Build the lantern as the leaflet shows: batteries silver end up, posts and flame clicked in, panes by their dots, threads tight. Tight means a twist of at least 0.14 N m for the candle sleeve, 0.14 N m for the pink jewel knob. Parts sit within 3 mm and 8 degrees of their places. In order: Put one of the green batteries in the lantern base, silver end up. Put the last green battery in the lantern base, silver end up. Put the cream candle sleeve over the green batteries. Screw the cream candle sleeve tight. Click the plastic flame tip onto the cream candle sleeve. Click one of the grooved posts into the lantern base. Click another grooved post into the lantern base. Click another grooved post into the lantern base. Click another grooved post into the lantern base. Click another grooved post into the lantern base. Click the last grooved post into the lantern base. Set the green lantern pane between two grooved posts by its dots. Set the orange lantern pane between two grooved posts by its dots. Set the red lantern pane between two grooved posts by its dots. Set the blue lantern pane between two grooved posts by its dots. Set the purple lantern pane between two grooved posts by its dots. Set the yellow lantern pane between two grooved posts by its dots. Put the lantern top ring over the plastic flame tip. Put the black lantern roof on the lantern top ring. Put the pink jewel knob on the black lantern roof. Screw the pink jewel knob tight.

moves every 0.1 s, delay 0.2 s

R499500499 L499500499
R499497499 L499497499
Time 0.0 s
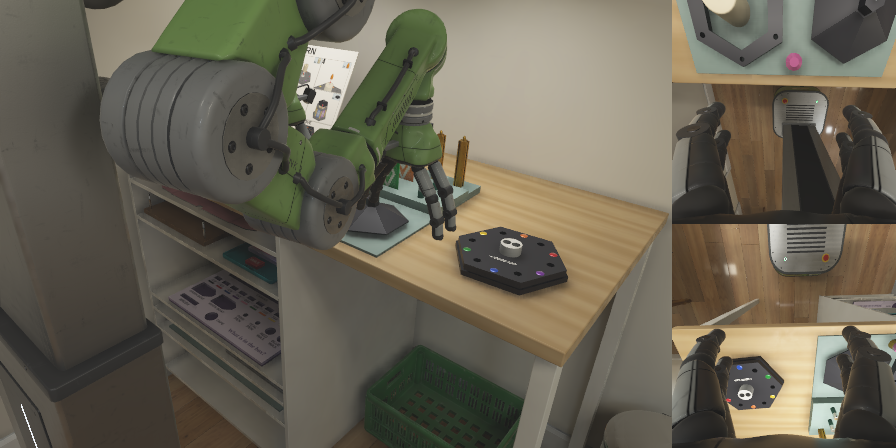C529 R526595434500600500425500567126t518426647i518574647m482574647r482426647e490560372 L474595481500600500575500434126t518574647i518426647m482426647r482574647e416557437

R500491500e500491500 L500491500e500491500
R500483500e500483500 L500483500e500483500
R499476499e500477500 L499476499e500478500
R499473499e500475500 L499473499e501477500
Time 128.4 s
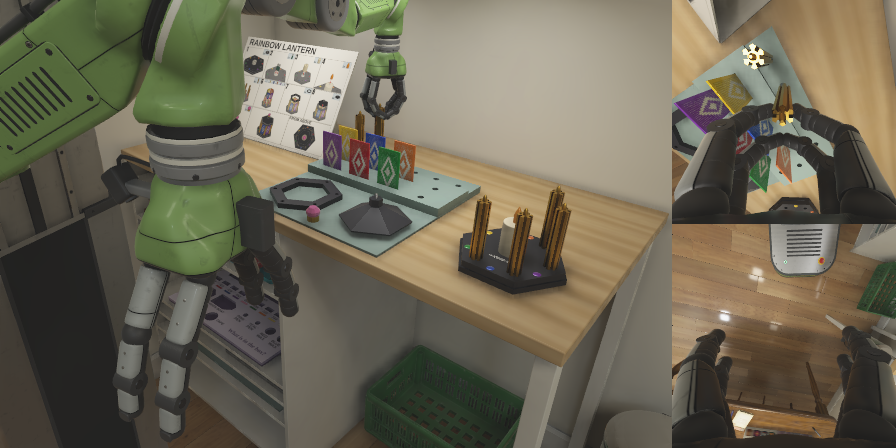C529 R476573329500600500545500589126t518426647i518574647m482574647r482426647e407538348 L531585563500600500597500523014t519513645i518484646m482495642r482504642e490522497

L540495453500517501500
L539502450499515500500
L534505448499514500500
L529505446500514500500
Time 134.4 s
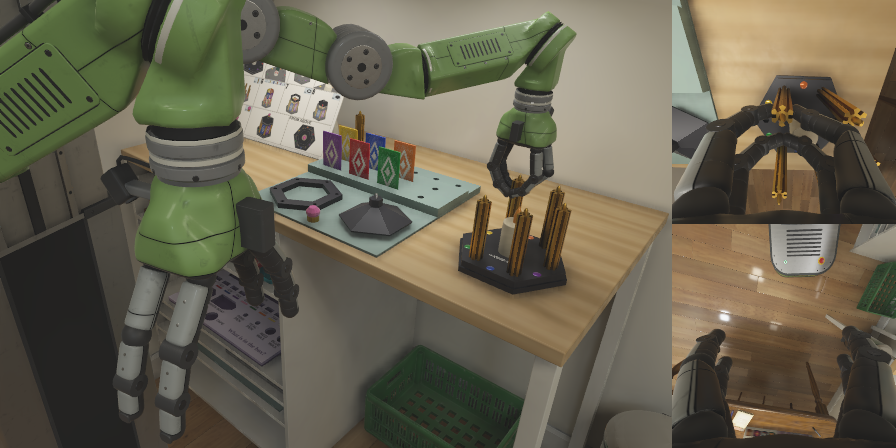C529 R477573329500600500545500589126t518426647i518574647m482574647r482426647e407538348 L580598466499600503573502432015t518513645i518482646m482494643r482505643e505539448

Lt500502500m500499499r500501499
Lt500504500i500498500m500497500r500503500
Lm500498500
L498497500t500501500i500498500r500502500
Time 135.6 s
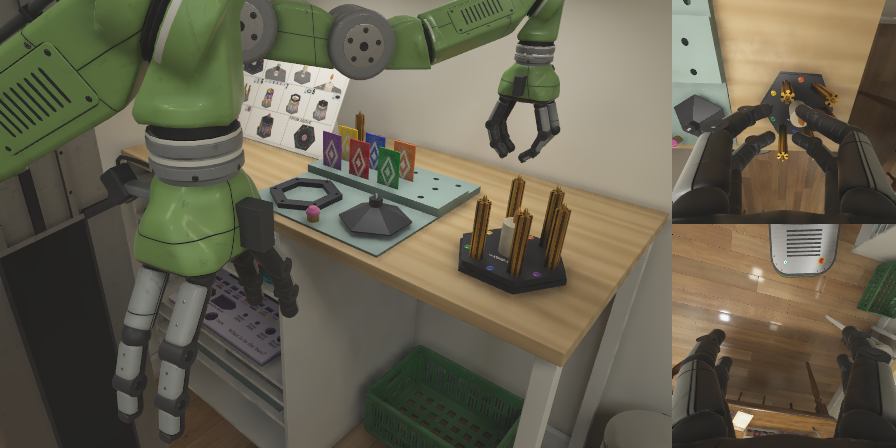C529 R476573329500600500545500589126t518426647i518574647m482574647r482426647e407538348 L576576473499600498586499448026t518521646i518479646m482480646r482520646e504531452

L471504556497458501500
L472505555498458501500
L472505554498458500500
L471505554498458500500
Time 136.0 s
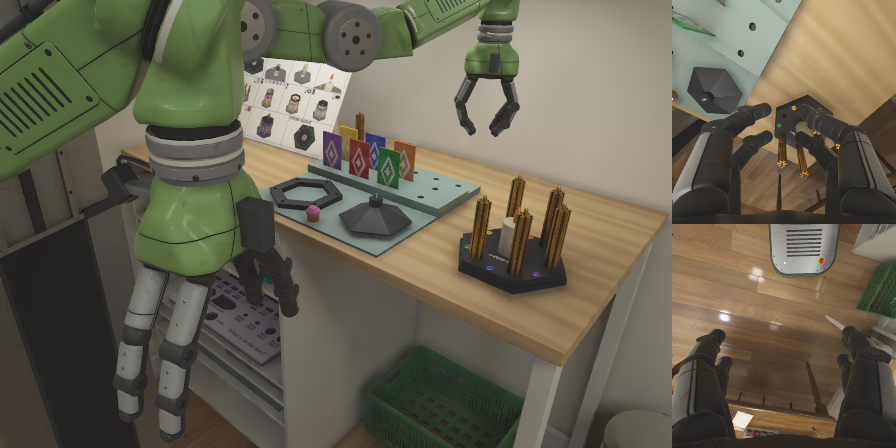C529 R476573329500600500545500589126t518426647i518574647m482574647r482426647e407538348 L563576497501600493600500509028t518522647i518478647m482479646r482521647e498533463

L471504554498458499500
L471504554499459499500
L471505554499459499500
L471505554499458498500
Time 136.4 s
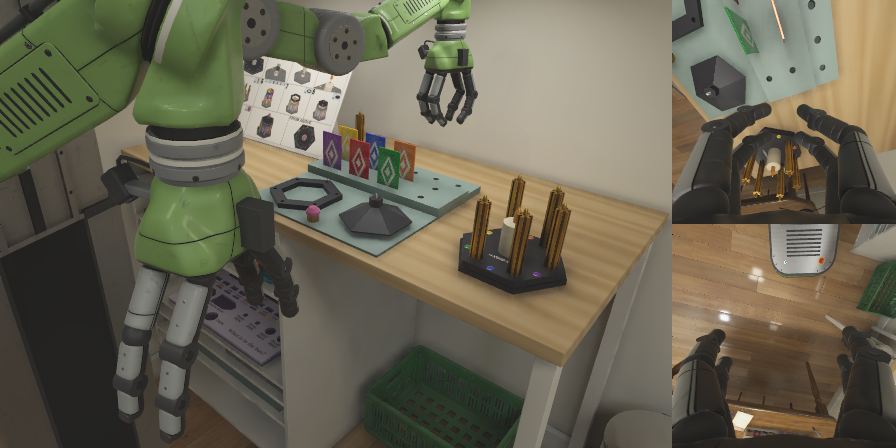C529 R476573329500600500545500589126t518426647i518574647m482574647r482426647e407538348 L551579520507599492575500566028t518522647i518478647m482478646r482521647e492537474

L471504554499458498500
L471504554500458498500
L472504553501458497500
L472505553501458497500
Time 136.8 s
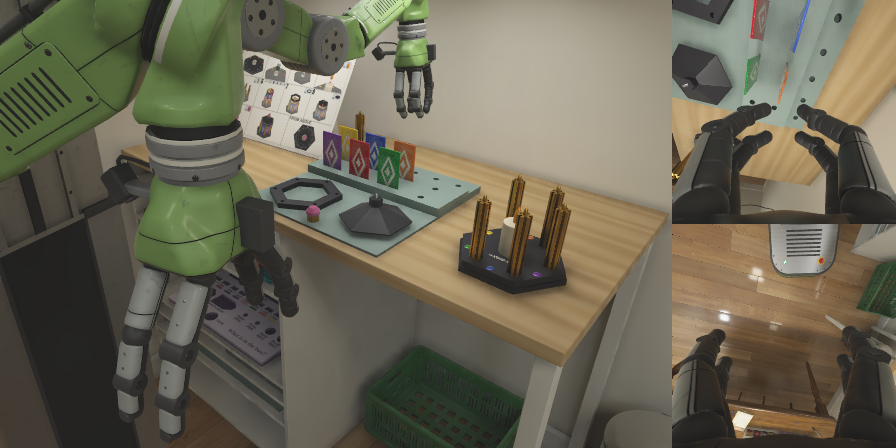C529 R476573329500600500545500589126t518426647i518574647m482574647r482426647e407538348 L540581540513599495530501595028t518522647i518478647m482478646r482521647e486538485

L472504553501458497500
L472504553502457498500
L473505550502457498500
L476506547503458498500
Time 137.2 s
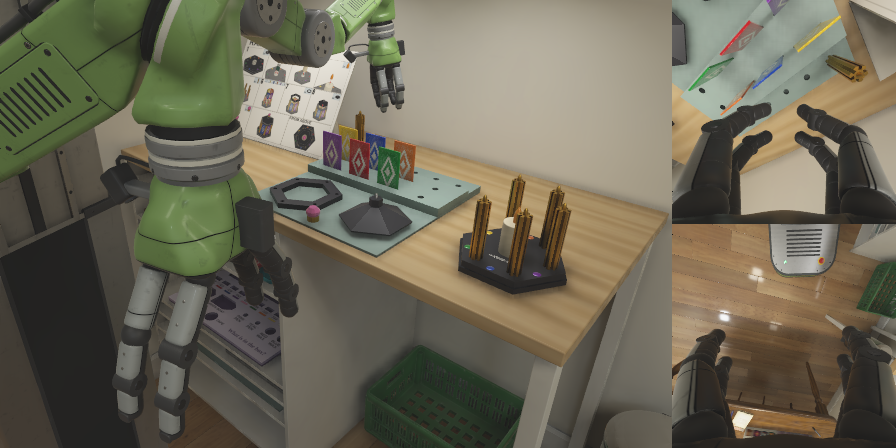C529 R476573329500600500545500589126t518426647i518574647m482574647r482426647e407538348 L526584566516598506460501592028t518522647i518478647m482478646r482521647e481535495

L482507535503471498500
L489508521502486499500
L495506509
hold
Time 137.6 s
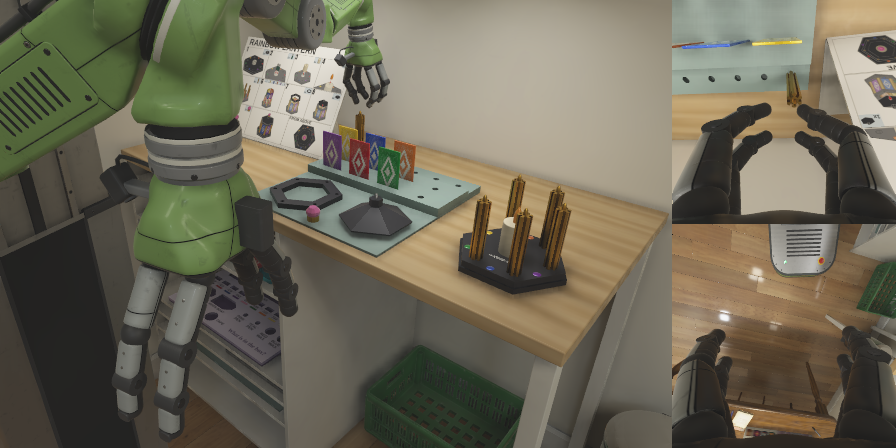C529 R476573329500600500545500589126t518426647i518574647m482574647r482426647e407538348 L518587582514598514426501567028t518522647i518478647m482478646r482521647e479530502

L499499499501500500500
L499499498
L500499499
L500504499
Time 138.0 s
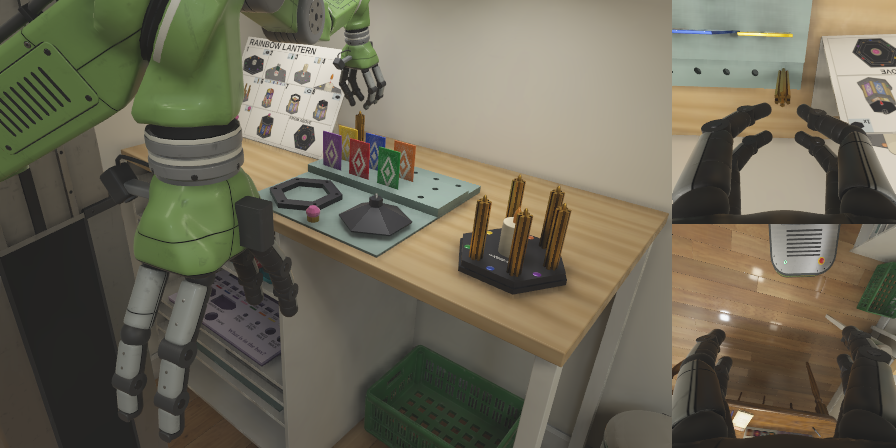C529 R476573329500600500545500589126t518426647i518574647m482574647r482426647e407538348 L517588583514598515424500565028t518522647i518478647m482478646r482521647e479530502

L501511499
L500515499
L500516499
L499513499
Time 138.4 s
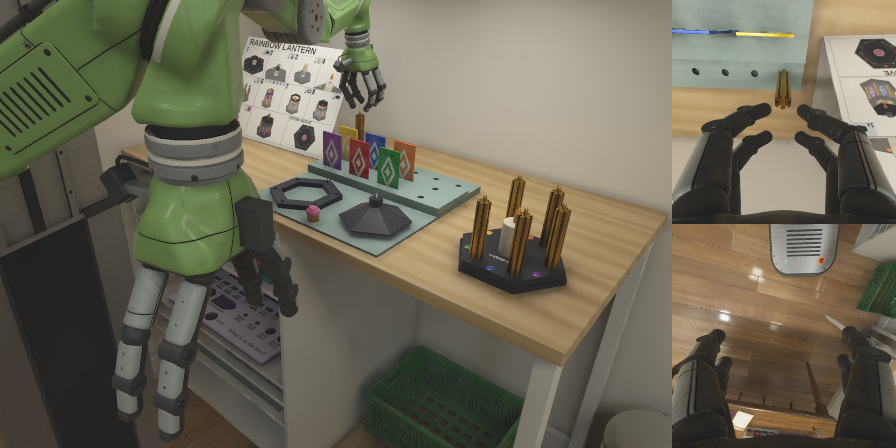C529 R476573329500600500545500589126t518426647i518574647m482574647r482426647e407538348 L517591583513598515424500565028t518522647i518478647m482478646r482521647e479530502

L499509498t500497500i500503500m500502500r500498500
L499506499t500494500i500509500m500507500r500492500
L499505499t500494500i500506500m500510500r500490500
L499502499t500494500i500506500m500505500r500495500
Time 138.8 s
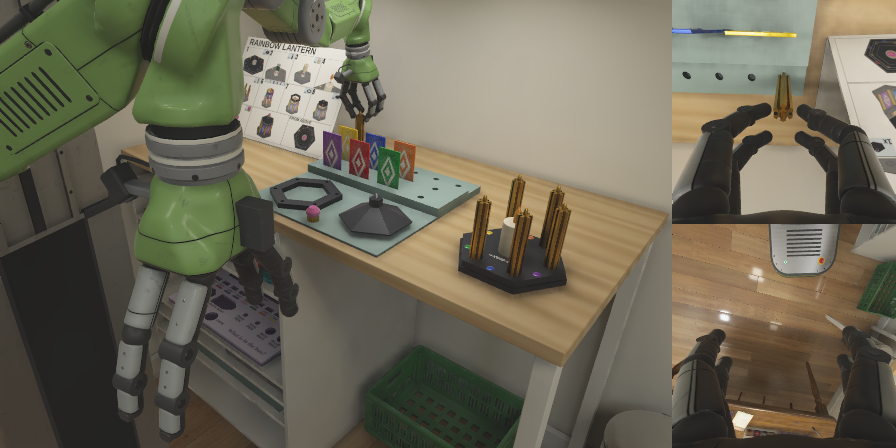C529 R476573329500600500545500589126t518426647i518574647m482574647r482426647e407538348 L517597583514598515424500565025t518520647i518479647m482479646r482521647e479530502

Lt501499499i500501499m500505500r500495500
Lt501487495i500520492m500515493r500484493
Lt500475487i500537479m500532481r500467480
Lt500465478i500548465m500540468r500459467
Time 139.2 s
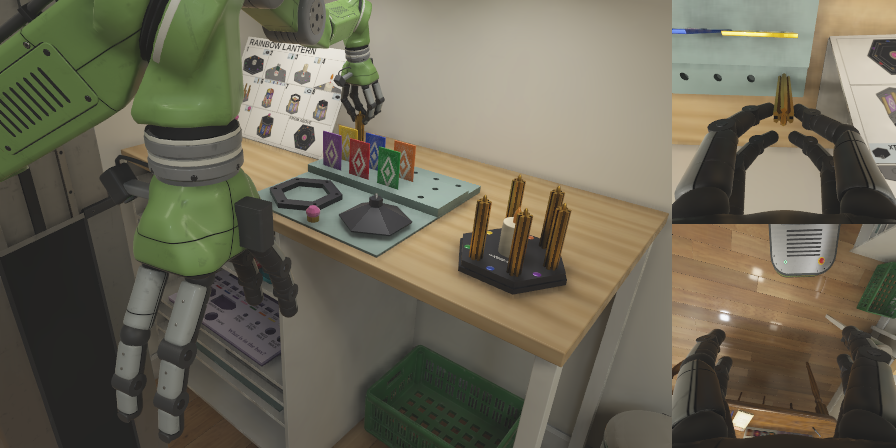C529 R476573329500600500545500589126t518426647i518574647m482574647r482426647e407538348 L517598583514598515424500565017t519516647i518483647m482490645r482509646e479530502

Lt500466479i500546467m500535474r500465473
Lt500466479i500547466m500535474r500465473
Lt500466479i500548465m500535473r500464472
hold
hold
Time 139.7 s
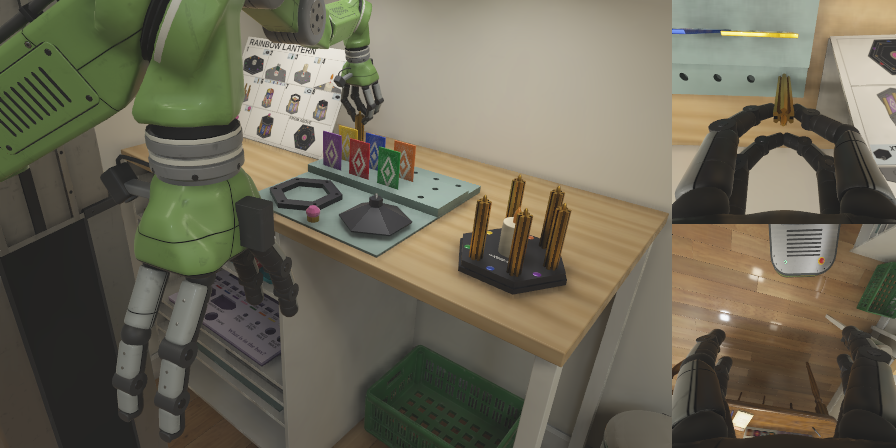C529 R476573329500600500545500589126t518426647i518574647m482574647r482426647e407538348 L517598583514598515424500565014t518514646i518485646m482495642r482504642e479530502

L499486499
L500473498
L505460494
L512454486
L523458474500501500500
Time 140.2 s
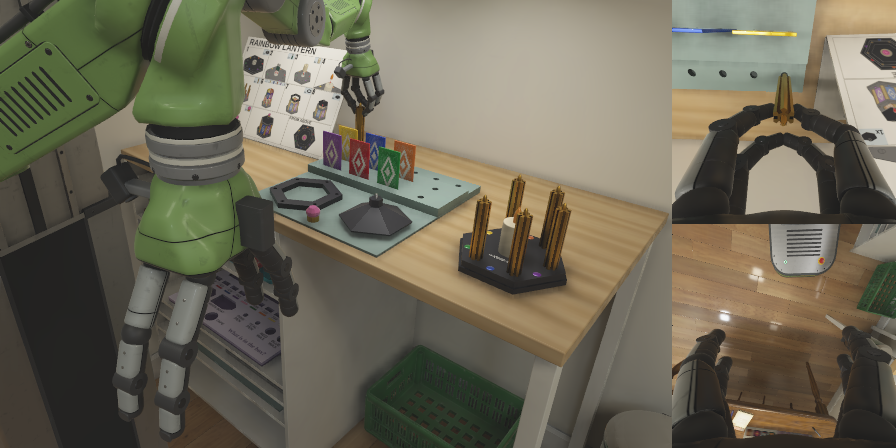C529 R476573329500600500545500589126t518426647i518574647m482574647r482426647e407538348 L518588582514598516424500565014t518514646i518485646m482495642r482504642e479530501

L534468464
L541480458
L544490455
L543498455
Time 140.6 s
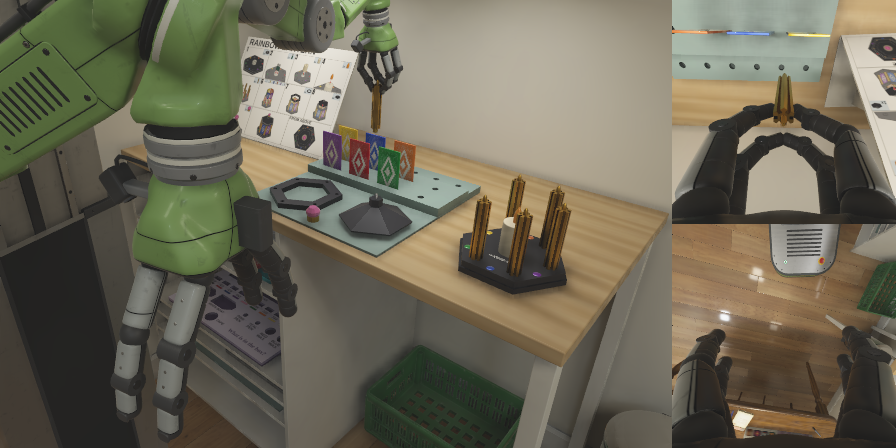C529 R476573329500600500545500589126t518426647i518574647m482574647r482426647e407538348 L532574569514598516425500566014t518514646i518485646m482495642r482504642e486533494

L543500454500501500500
L539502451
L534503449
L530503446
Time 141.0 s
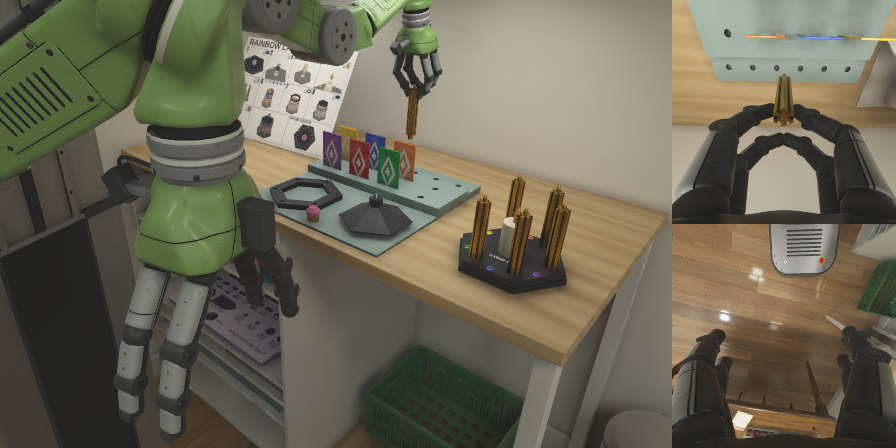C529 R476573329500600500545500589126t518426647i518574647m482574647r482426647e407538348 L551575550514598516425499567014t518514646i518485646m482495642r482504642e494536484

L525503444
L520502441499501500500
L514502440
L509503439
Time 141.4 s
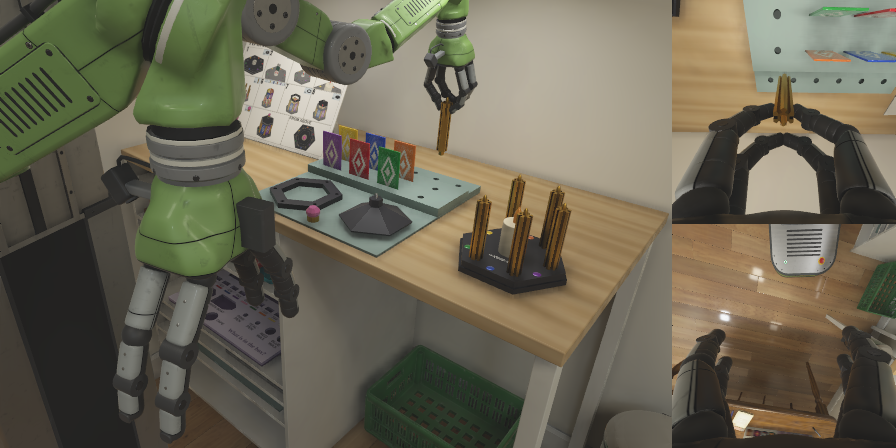C529 R476573329500600500545500589126t518426647i518574647m482574647r482426647e407538348 L565577523514598516426499567014t518514646i518485646m482495642r482504642e498542472

L504504438
L500504438
L498504438499501500500
L497507439
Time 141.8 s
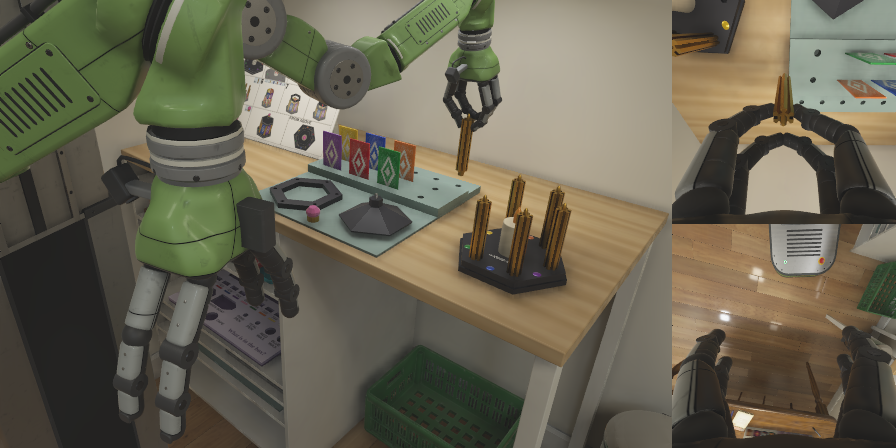C529 R476573329500600500545500589126t518426647i518574647m482574647r482426647e407538348 L568578496514598516426500567014t518514646i518485646m482495642r482504642e496548458

L497511441
L497516449
L497519460500501500500
L498521474
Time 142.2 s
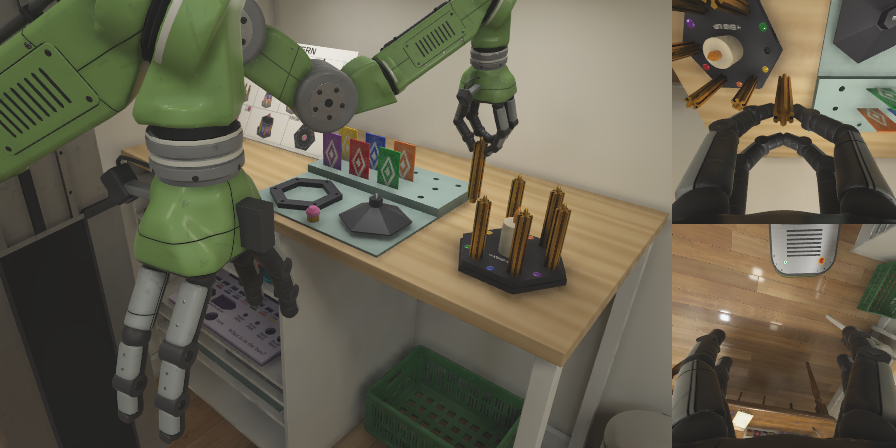C529 R476573329500600500545500589126t518426647i518574647m482574647r482426647e407538348 L568583475514598516426500568014t518514646i518485646m482495642r482504642e491554447

L498520486i501548465
L498512494i501548465
Li501548465
L499499500i501548465
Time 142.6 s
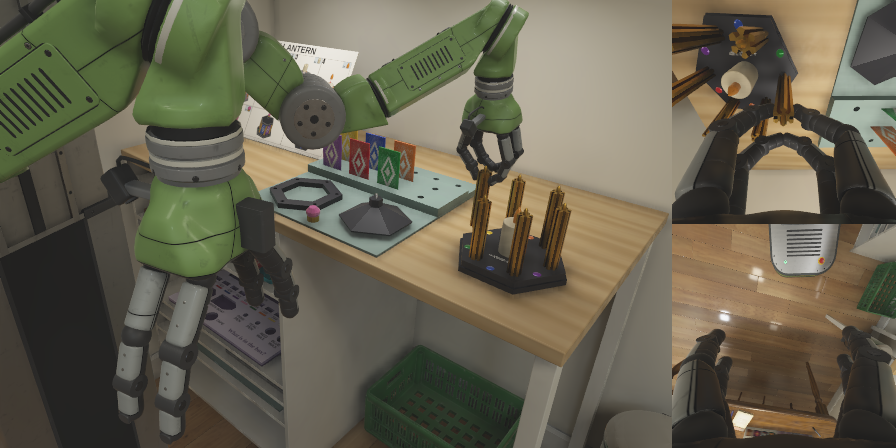C529 R476573329500600500545500589126t518426647i518574647m482574647r482426647e407538348 L568591467514598516427500568014t518514646i518485646m482495642r482504642e488557443

Li501548465
L499499500499500500500i502548465
L500501501i502548465
L501503502498501500500i502548465
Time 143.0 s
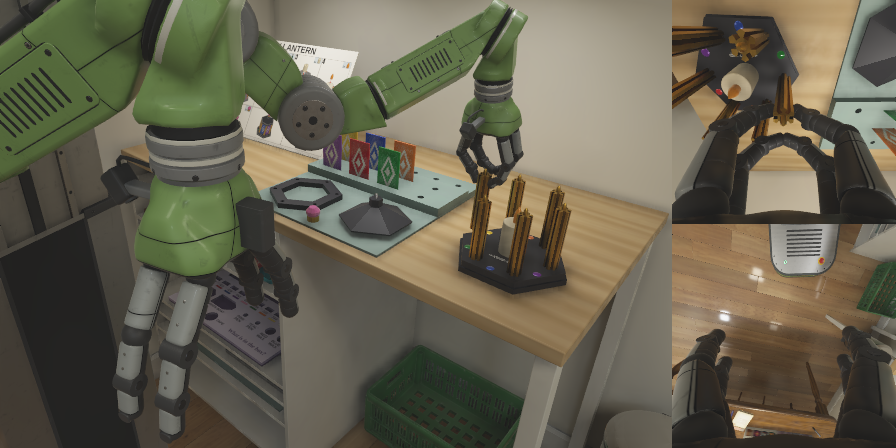C529 R476573329500600500545500589126t518426647i518574647m482574647r482426647e407538348 L568591467514598515427500568014t518514646i518485646m482495642r482504642e488557443

L501503502i502548465
L499503501i502548465
L498503500i502548465
L498502499i502548465
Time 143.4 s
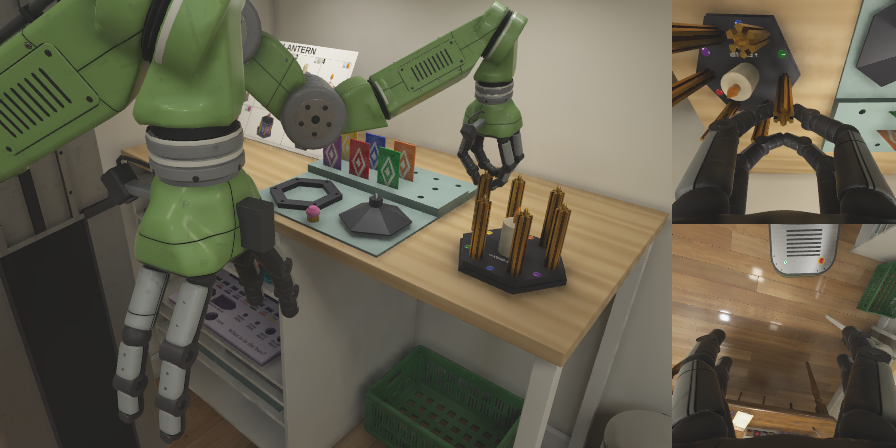C529 R476573329500600500545500589126t518426647i518574647m482574647r482426647e407538348 L569593468514598513427501569014t518514646i518485646m482495642r482504642e489557444

L499502499i502548465
L499503499i502548465
L499502500i502548465
Li502548465
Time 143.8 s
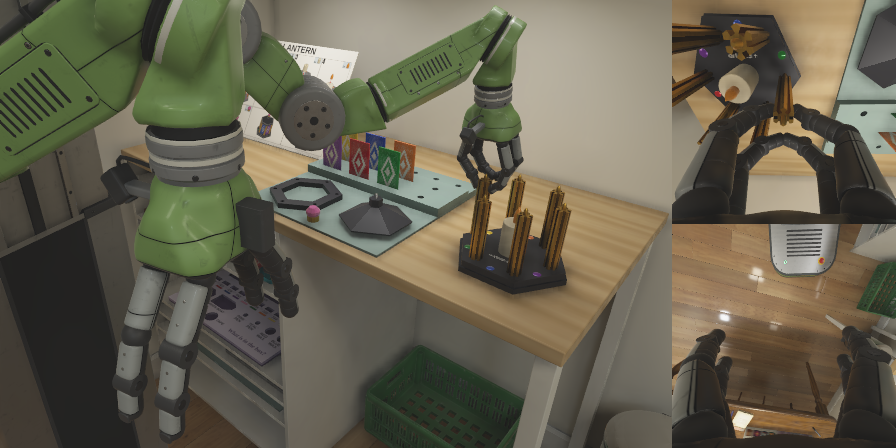C529 R476573329500600500545500589126t518426647i518574647m482574647r482426647e407538348 L569595468514598513427501569014t518514646i518485646m482495642r482504642e488558444

Li502548465
Li502548465
Li502548465
L498501500i502548465
L498504500i502548465
L499505499i502548465
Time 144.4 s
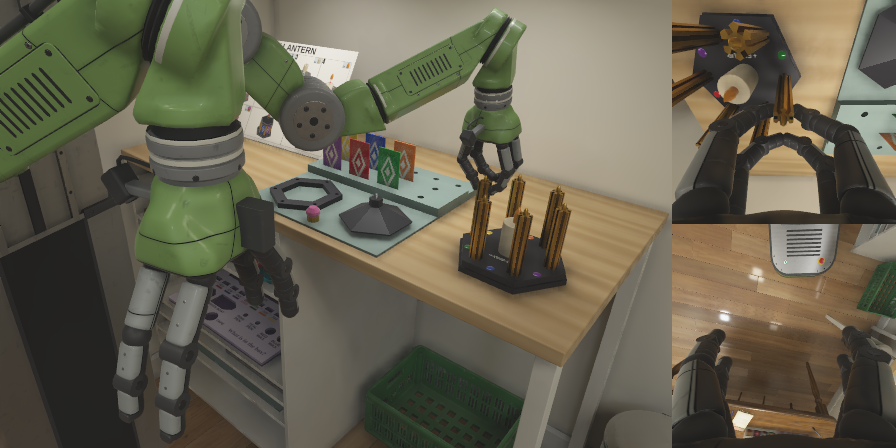C529 R476573329500600500545500589126t518426647i518574647m482574647r482426647e407538348 L569595468514598513427501569014t518514646i518485646m482495642r482504642e488558444

L499504499i502548465
L499506500i502548465
L499508500i502548465
L498510500i502548465
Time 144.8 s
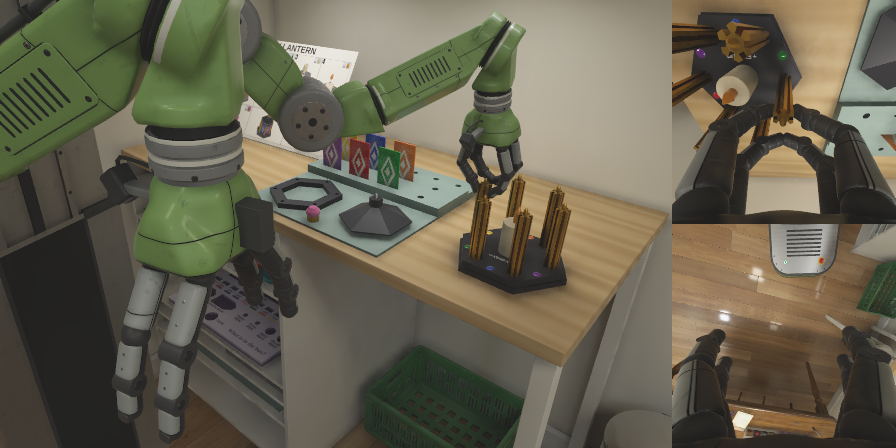C529 R476573329500600500545500589126t518426647i518574647m482574647r482426647e407538348 L569596468515598513427501569014t518514646i518484646m482495642r482504642e488558444

L498511500i502548465
L499511500
hold
hold
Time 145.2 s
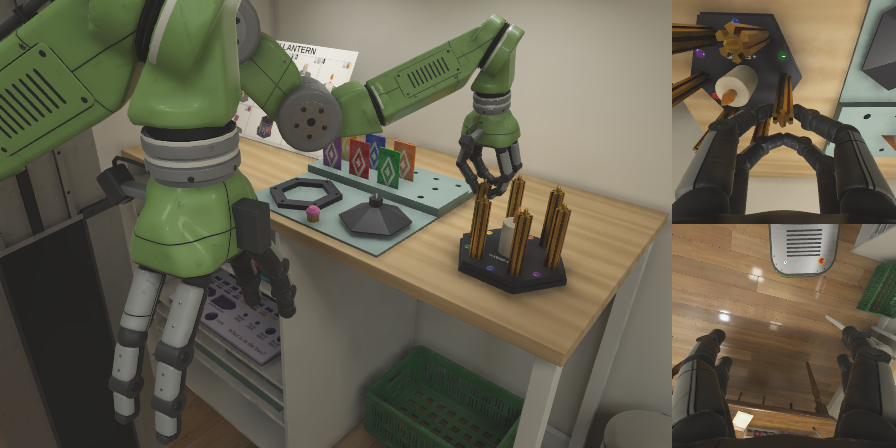C529 R476573329500600500545500589126t518426647i518574647m482574647r482426647e407538348 L569597468515598513427502569013t518513645i518484646m482495642r482504642e488558444

L499506500
L499502500t500473486i500539477m500528482r500471481
L499500500t500490496i500515495m500511495r500489495
L499500500t500501500i500500501m500500501r500500501
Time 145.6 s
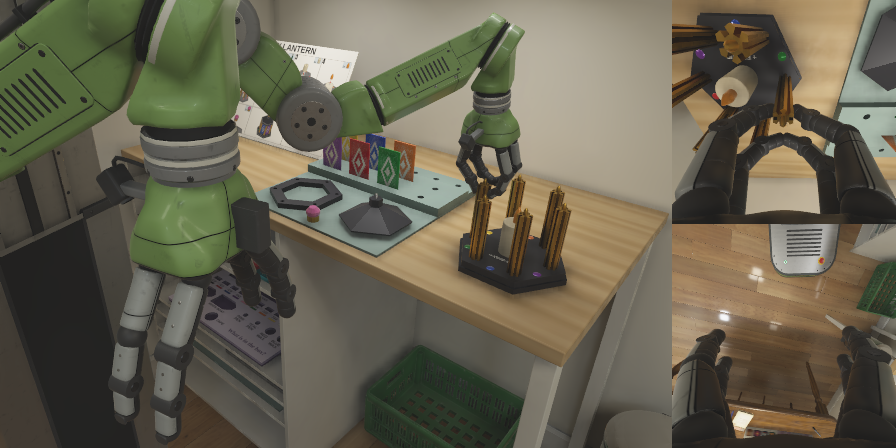C529 R476573329500600500545500589126t518426647i518574647m482574647r482426647e407538348 L568597467514598513427501569014t518514646i518484646m482495642r482504643e488558444

Li500499500m500499500r500501500
Lt500501499i500499499m500499499r500501499
Lt500501499i500498499m500499499r500501499
Lt500504500i500496500m500494500r500506500
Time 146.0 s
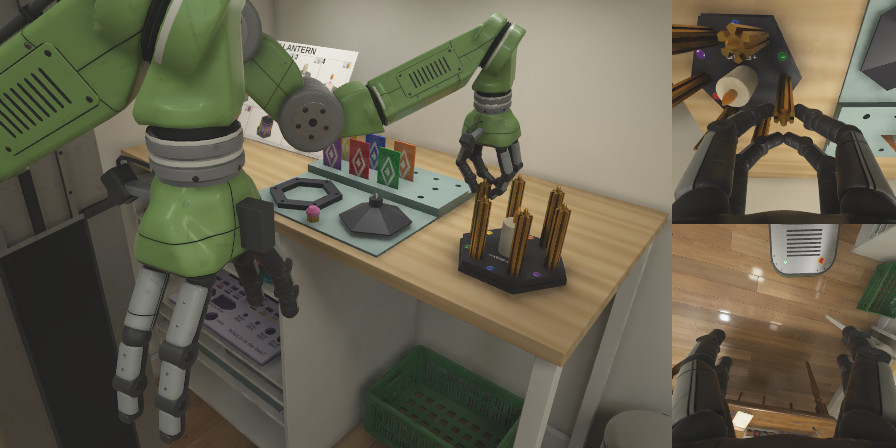C529 R476573329500600500545500589126t518426647i518574647m482574647r482426647e407538348 L569597467514598513427501569019t518517646i518482647m482493643r482507644e488558444

Lt500505501i500496500m500491502r500510502
Li500498500m500490503r500511502
L499492500t500501500m500492502r500508502
L499481500501500501500t500499500m500495502r500505502
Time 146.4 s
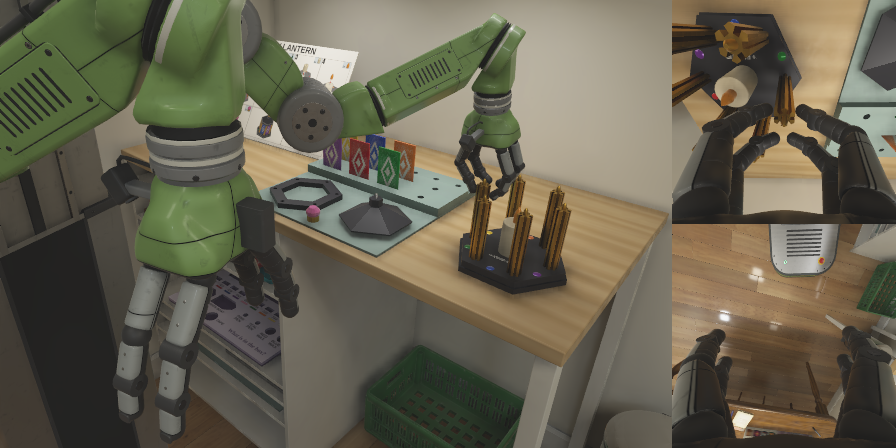C529 R476573329500600500545500589126t518426647i518574647m482574647r482426647e407538348 L569597468514598513427501569027t518521646i518479646m482485645r482515645e488558444

L498469500500500501500t500499500r500503501
L498458501499500502500m500498501
L493456509498494503500
L486463522497482503500
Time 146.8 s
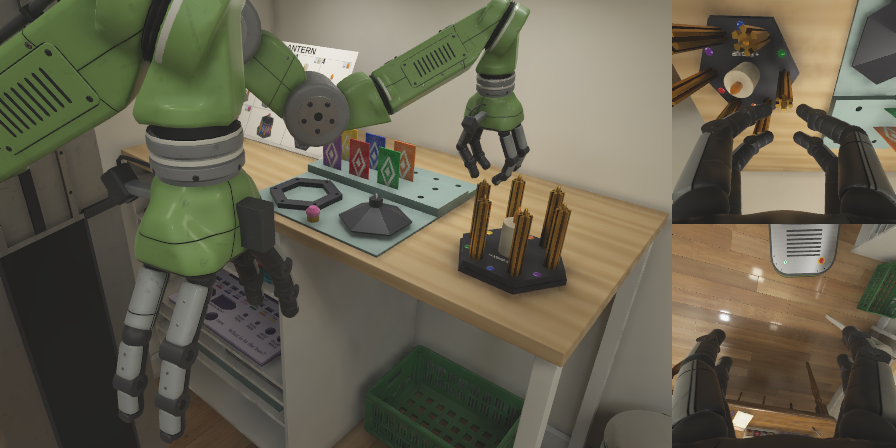C529 R476573329500600500545500589126t518426647i518574647m482574647r482426647e407538348 L568582468512598513427500568026t518521646i518479646m482480646r482520646e491554445

L478479534496471503500t500496500i500504500m500505500r500496500
L472498543496465502500
L469509547497463502500t500496500i500504500m500505500r500496500
L468513548497462501500i500504499m500505499r500496499
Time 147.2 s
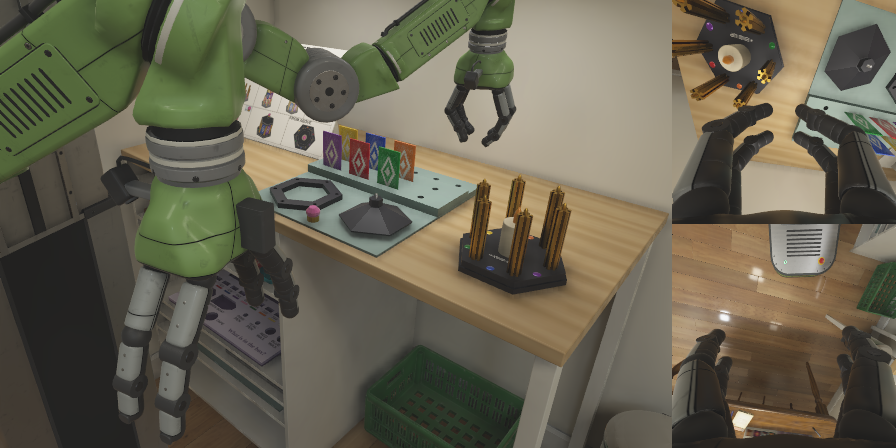C529 R476573329500600500545500589126t518426647i518574647m482574647r482426647e407538348 L558577483504599511405501531020t518517646i518482646m482483647r482517646e491548450

L469513547497462500500t500487495i500519492m500519492r500481492
L469513546497462500500t500499499i500502499m500503499r500498499
L469512546497462500500t500490496i500513495m500513494r500487495
L469512546498462499500t500506503i500492505m500491504r500508504
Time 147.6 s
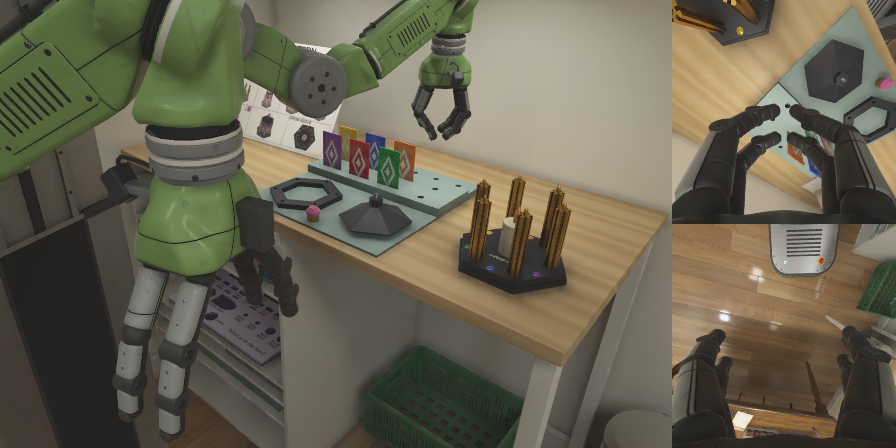C529 R476573329500600500545500589126t518426647i518574647m482574647r482426647e407538348 L546582501499600506402501481000t518509644i518493642m482494643r482507643e486549458

L470514544498463499500i500493504
L473517540498465498500
L479519529498474498500
L487519516499488499500m500499500
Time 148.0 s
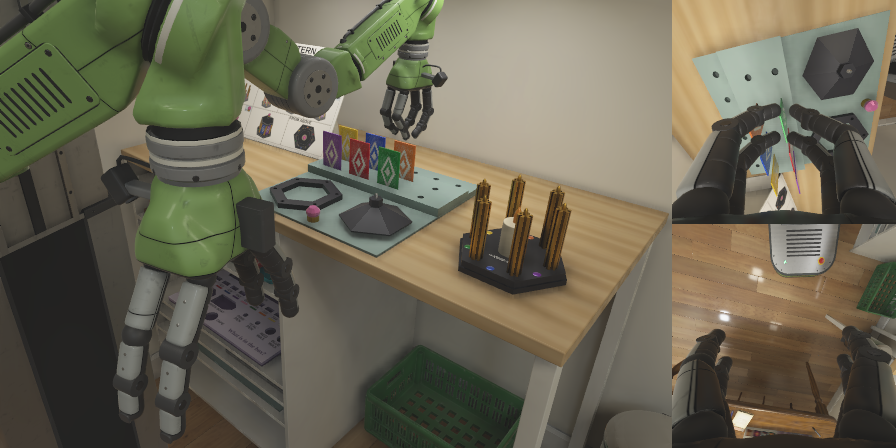C529 R476573329500600500545500589126t518426647i518574647m482574647r482426647e407538348 L533589519499600501427500432012t518515646i518486647m482486647r482514646e483553468

L494514507500497499500
L498506501
hold
hold
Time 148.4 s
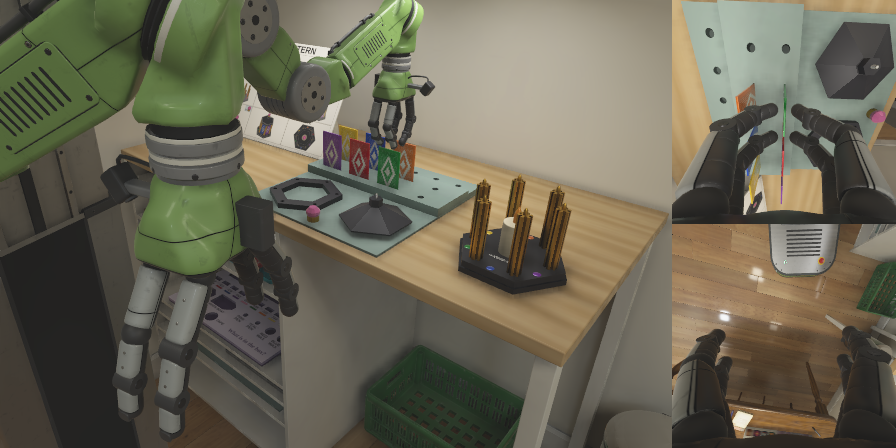C529 R476573329500600500545500589126t518426647i518574647m482574647r482426647e407538348 L530595524500600499435500424014t518515647i518485647m482485647r482515647e481556469

hold
L497504500
L496509500500499500500
L497511500
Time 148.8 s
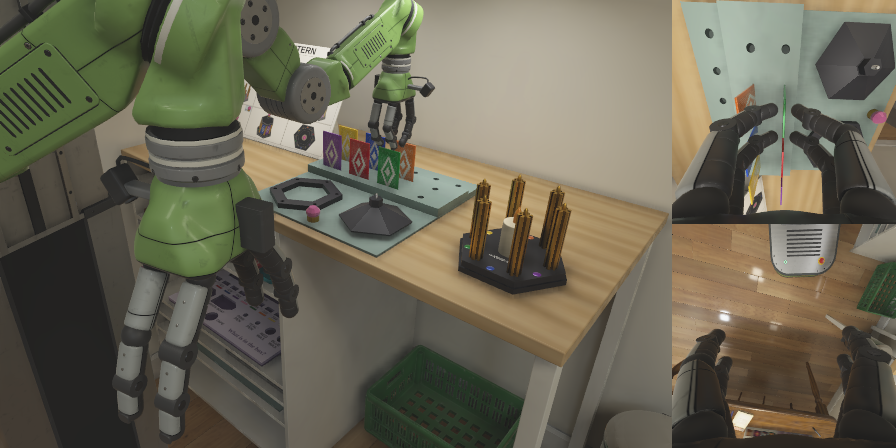C529 R476573329500600500545500589126t518426647i518574647m482574647r482426647e407538348 L530596524500600500435500424014t518515647i518485647m482485647r482515647e481556469

L499510500t500497500i500503500m500503500r500497500
L499507499t500495500i500506500m500505500r500495500
L499504499t500495500m500505500r500495500
Lt500495500i500506500m500505500r500495500
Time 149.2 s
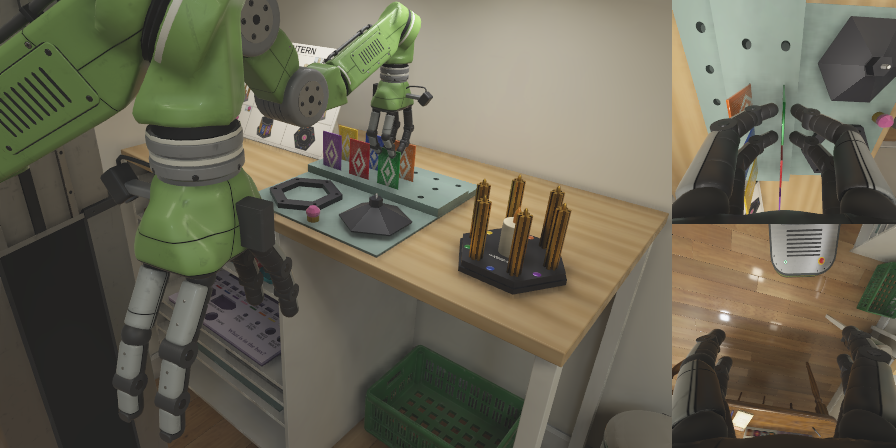C529 R476573329500600500545500589126t518426647i518574647m482574647r482426647e407538348 L529600524500600500435500424007t518512647i518489647m482488647r482512647e480557468

L498500500t500495500i500506500m500505500r500495500
Lt500495500m500505500r500495500
Lt500494497i500510495m500509496r500491496
Lt500481489i500528482m500527483r500473484
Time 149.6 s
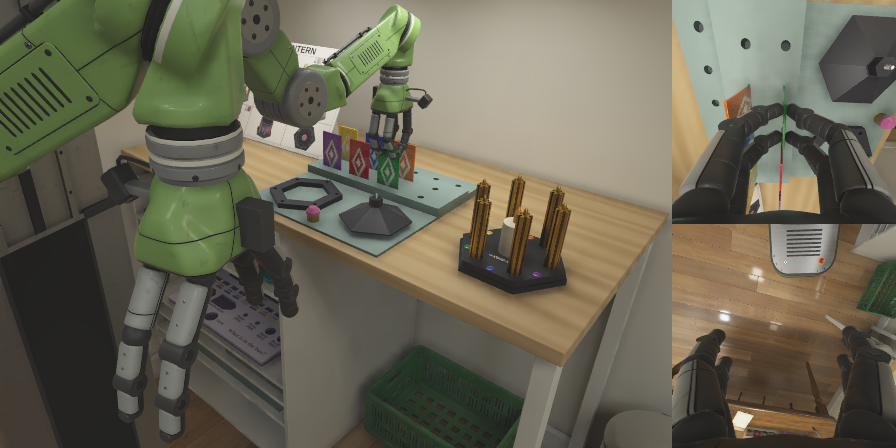C529 R476573329500600500545500589126t518426647i518574647m482574647r482426647e407538348 L529601524500600500435500424000t518508647i518492648m482492648r482508647e480557468

Lt500470479i500542466m500541467r500460468
Lt500467476i500544462m500544463r500457463
Lm500543464r500457464
Lt500469477r500458465
hold
L499496499
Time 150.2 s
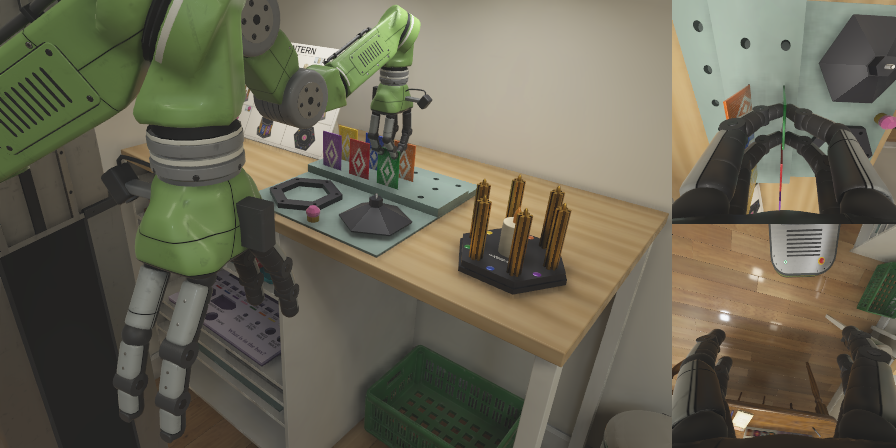C529 R476573329500600500545500589126t518426647i518574647m482574647r482426647e407538348 L529601524500600500435500424000t518506645i518494646m482494646r482506645e480557468

L499487499
L499476499
L499468499
L499466498
L502466493500502500500
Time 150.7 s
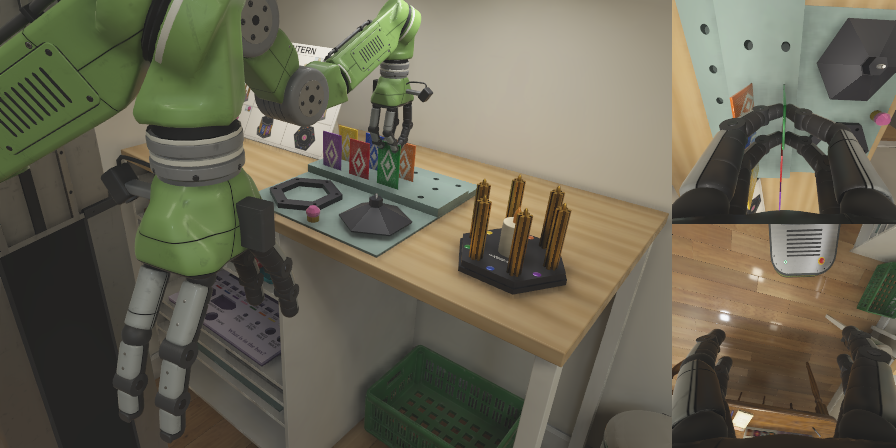C529 R476573329500600500545500589126t518426647i518574647m482574647r482426647e407538348 L529592524500600500435500424000t518506645i518494646m482494645r482506645e481555469

L507467483500507500500
L510467475500511501500
L515472465500516500500
L520479454500521500500
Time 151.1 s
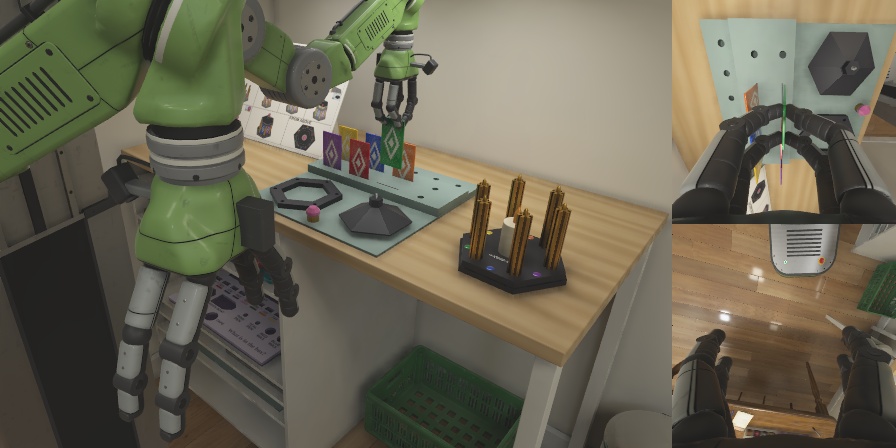C529 R476573329500600500545500589126t518426647i518574647m482574647r482426647e407538348 L531580519500600500430501428000t518506645i518494646m482494645r482506645e482544466

L523484448500524500500
L525486446499525500500
L525487446499524500500
L524486446499524500500
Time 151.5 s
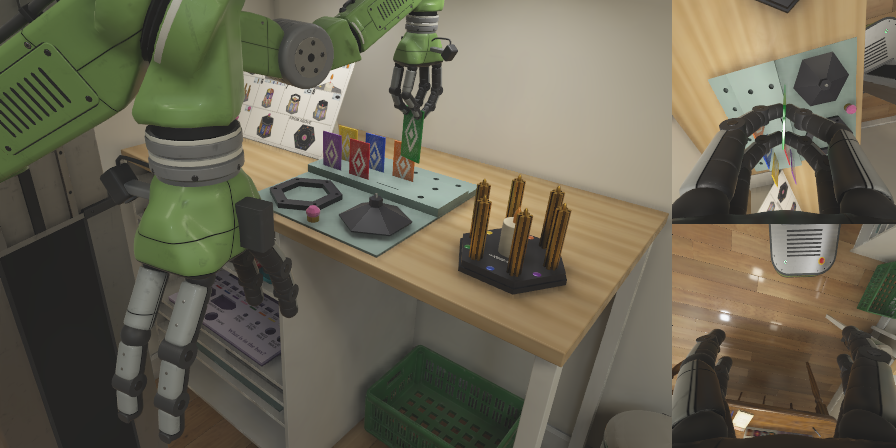C529 R476573329500600500545500589126t518426647i518574647m482574647r482426647e407538348 L543571497500600501409500458000t518506645i518494646m482494645r482506645e483537457

L523486446499524500500
L523486447499524500500
L523486448500525499500
L522488450500525499500
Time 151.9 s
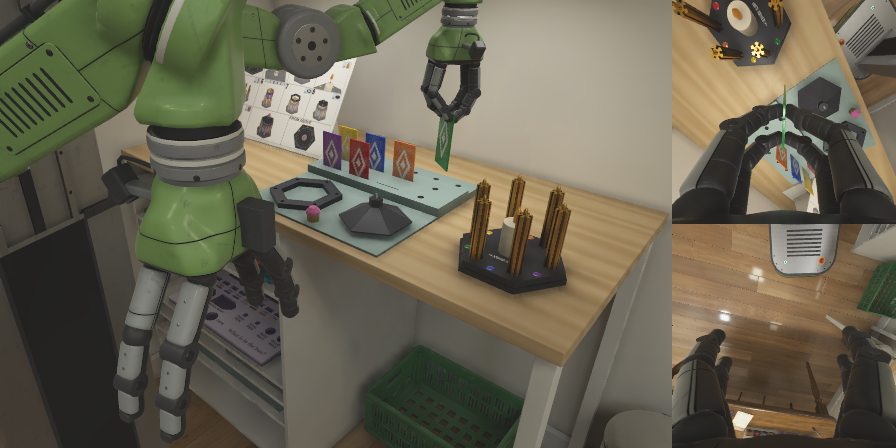C529 R476573329500600500545500589126t518426647i518574647m482574647r482426647e407538348 L553567477499600500401500488000t518506645i518494646m482494645r482506645e487531449

L517494460499519500500
L511499472499511500500
L505501485499505499500
L501500495
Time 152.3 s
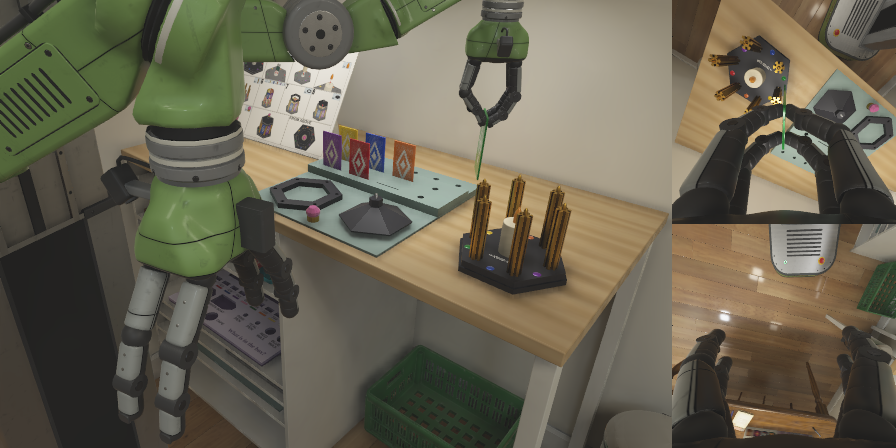C529 R476573329500600500545500589126t518426647i518574647m482574647r482426647e407538348 L563563457499600501402499521000t518506645i518494646m482494645r482506645e492528443

hold
hold
L498504500499500499500
L498508500499501499500
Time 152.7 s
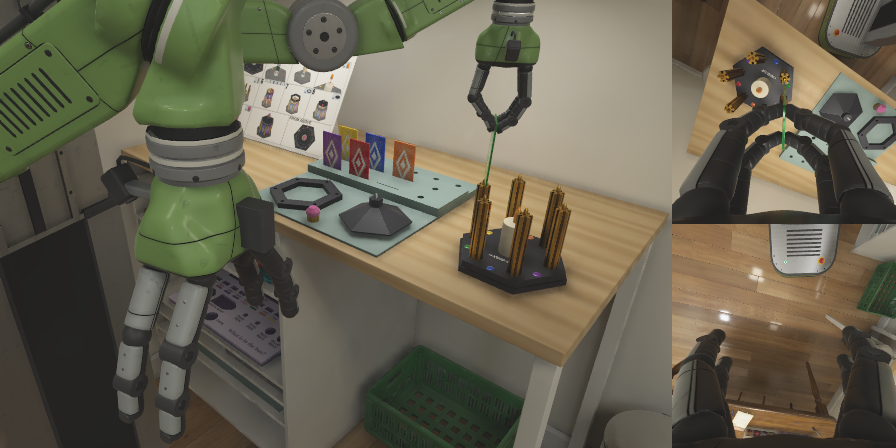C529 R476573329500600500545500589126t518426647i518574647m482574647r482426647e407538348 L563564455500600500403500522000t518506645i518494646m482494645r482506645e492529443

L499508500499501499500
L499506501e499504500
L499505500e499501500
L498504500e499500499
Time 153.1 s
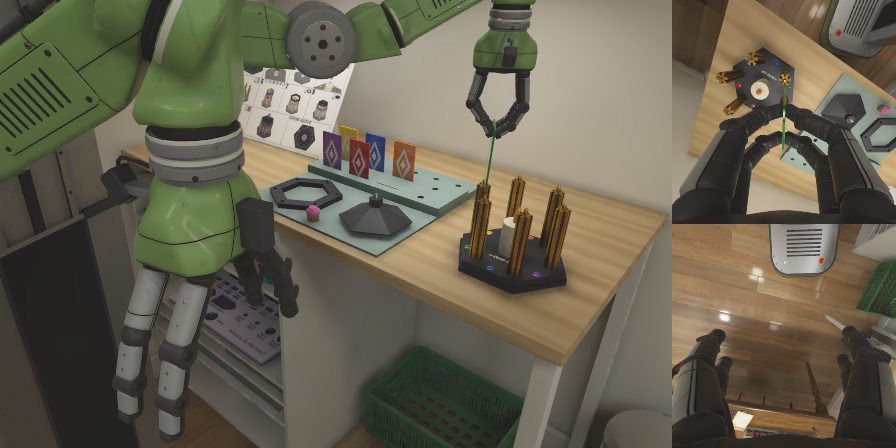C529 R476573329500600500545500589126t518426647i518574647m482574647r482426647e407538348 L564567455501600499403502523000t518506645i518494646m482494645r482506645e492532443

Le499500500
hold
hold
L499500500
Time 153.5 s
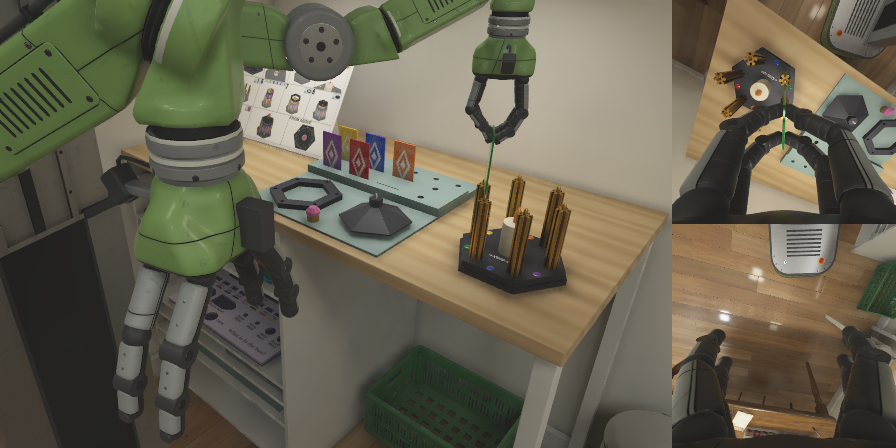C529 R476573329500600500545500589126t518426647i518574647m482574647r482426647e407538348 L563568455501600499403502523000t518506645i518494646m482494645r482506645e491532443

L499501500
L499501500
L498502500
L498503500
L498503500
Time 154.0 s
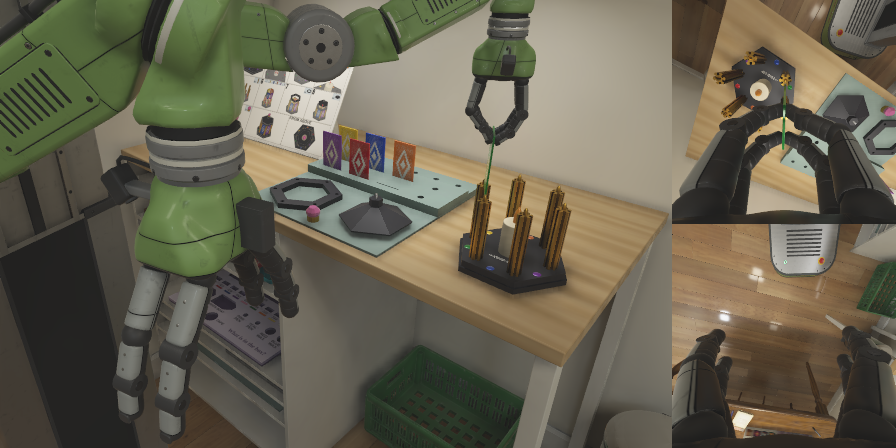C529 R476573329500600500545500589126t518426647i518574647m482574647r482426647e407538348 L563569456502600499403502523000t518506645i518494646m482494645r482506645e491533443

hold
hold
hold
L499506499
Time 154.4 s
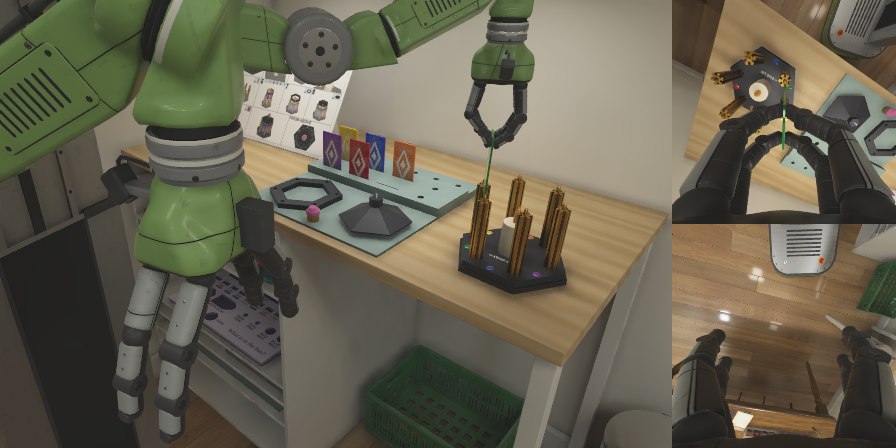C529 R476573329500600500545500589126t518426647i518574647m482574647r482426647e407538348 L563570456502600499403502523000t518506645i518494646m482494645r482506645e491533443

L499514499
L499523500
L499528500
L499531500
